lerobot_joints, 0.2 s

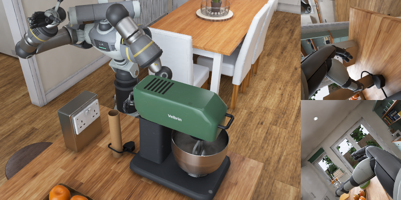R joints 109 19 -44 121 17 -78 132, 602 50 489, 49 87 6, 83 -49 27, 81, tips 13 -10 103, 18 89 104, 3 90 105, -11 90 102, -24 88 86. L joints 161 4 123 123 88 84 -38, 528 391 119, 73 13 -67, -6 99 13, 66, tips 12 0 105, 20 -78 105, 5 -79 105, -8 -34 56, -18 -33 50. Torso joints 177. Camera 1406 1001 929, -70 -42 -57, -51 86 -2
{"right_j1.pos": 108.5, "right_j2.pos": 19.3, "right_j3.pos": -44.5, "right_j4.pos": 121.1, "right_j5.pos": 17.0, "right_j6.pos": -77.9, "right_j7.pos": 131.6, "right_grip.pos": 100, "right_thumb_x.pos": 12.5, "right_thumb_y.pos": -10.4, "right_thumb_z.pos": 103.3, "right_index_x.pos": 17.8, "right_index_y.pos": 89.0, "right_index_z.pos": 104.3, "right_middle_x.pos": 3.3, "right_middle_y.pos": 89.6, "right_middle_z.pos": 105.3, "right_ring_x.pos": -10.6, "right_ring_y.pos": 89.9, "right_ring_z.pos": 102.2, "right_little_x.pos": -23.7, "right_little_y.pos": 87.8, "right_little_z.pos": 85.8, "left_j1.pos": 160.7, "left_j2.pos": 4.0, "left_j3.pos": 123.0, "left_j4.pos": 122.8, "left_j5.pos": 88.4, "left_j6.pos": 84.4, "left_j7.pos": -38.5, "left_grip.pos": 82, "left_thumb_x.pos": 12.3, "left_thumb_y.pos": 0.3, "left_thumb_z.pos": 104.6, "left_index_x.pos": 19.7, "left_index_y.pos": -78.2, "left_index_z.pos": 105.1, "left_middle_x.pos": 5.4, "left_middle_y.pos": -78.7, "left_middle_z.pos": 105.2, "left_ring_x.pos": -8.4, "left_ring_y.pos": -33.5, "left_ring_z.pos": 55.5, "left_little_x.pos": -18.2, "left_little_y.pos": -33.1, "left_little_z.pos": 50.2, "t1.pos": 176.8}

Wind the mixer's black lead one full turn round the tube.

{"right_j1.pos": 108.7, "right_j2.pos": 19.2, "right_j3.pos": -44.5, "right_j4.pos": 121.0, "right_j5.pos": 17.1, "right_j6.pos": -78.0, "right_j7.pos": 131.5, "right_grip.pos": 100, "right_thumb_x.pos": 12.5, "right_thumb_y.pos": -10.3, "right_thumb_z.pos": 103.3, "right_index_x.pos": 17.8, "right_index_y.pos": 89.0, "right_index_z.pos": 104.3, "right_middle_x.pos": 3.3, "right_middle_y.pos": 89.6, "right_middle_z.pos": 105.3, "right_ring_x.pos": -10.6, "right_ring_y.pos": 89.9, "right_ring_z.pos": 102.2, "right_little_x.pos": -23.7, "right_little_y.pos": 87.8, "right_little_z.pos": 85.8, "left_j1.pos": 160.6, "left_j2.pos": 3.4, "left_j3.pos": 122.3, "left_j4.pos": 123.1, "left_j5.pos": 88.3, "left_j6.pos": 85.3, "left_j7.pos": -38.3, "left_grip.pos": 82, "left_thumb_x.pos": 12.5, "left_thumb_y.pos": -0.5, "left_thumb_z.pos": 104.5, "left_index_x.pos": 19.7, "left_index_y.pos": -78.4, "left_index_z.pos": 105.1, "left_middle_x.pos": 5.4, "left_middle_y.pos": -79.1, "left_middle_z.pos": 105.2, "left_ring_x.pos": -8.5, "left_ring_y.pos": -34.0, "left_ring_z.pos": 55.2, "left_little_x.pos": -17.9, "left_little_y.pos": -32.7, "left_little_z.pos": 49.9, "t1.pos": 176.3}
